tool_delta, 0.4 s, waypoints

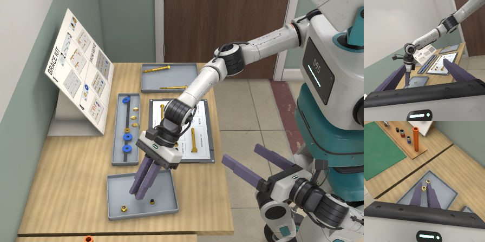R -104 954 775, -43 81 -41, -69 0 72, 16. L 180 803 784, -68 7 73, 71 33 62, 128. Camera 1017, 2 66 75, 100 -2 0

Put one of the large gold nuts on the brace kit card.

R391561405481500526484
